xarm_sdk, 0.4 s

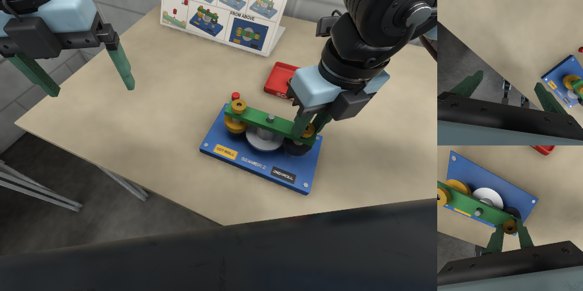R 386 -194 117, -1 -1 -100, 14 -99 0, 28. L 468 164 185, 0 0 -100, 0 -100 0, 110. Camera 201 -9 408, 50 -6 -86, -13 -99 0
right.set_servo_cartesian([385.8, -193.7, 117.1, 179.8, 0.7, 7.9])
right.set_gripper_position(218)
left.set_servo_cartesian([468.3, 164.2, 185.3, -180.0, 0.0, 0.0])
left.set_gripper_position(850)

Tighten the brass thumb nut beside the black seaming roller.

right.set_servo_cartesian([387.8, -192.7, 117.1, 179.6, -0.1, -33.5])
right.set_gripper_position(140)
left.set_servo_cartesian([468.7, 164.4, 185.1, -180.0, 0.0, 0.0])
